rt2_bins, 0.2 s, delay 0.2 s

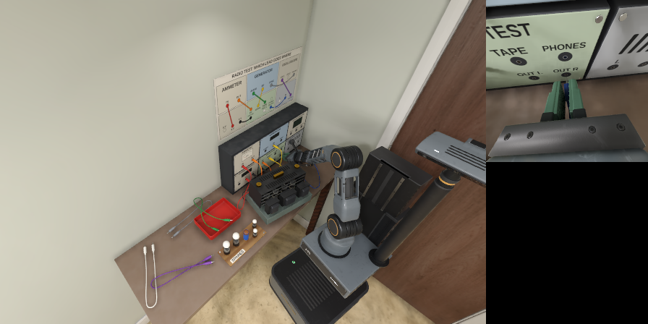R -49 -531 67, 9 -84 -53, -97 -20 14, 11. Base. Camera 767 248 1039, -40 -61 -68, -84 54 1

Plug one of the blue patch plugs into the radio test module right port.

0 129 125 128 128 128 128 254 128 128 128
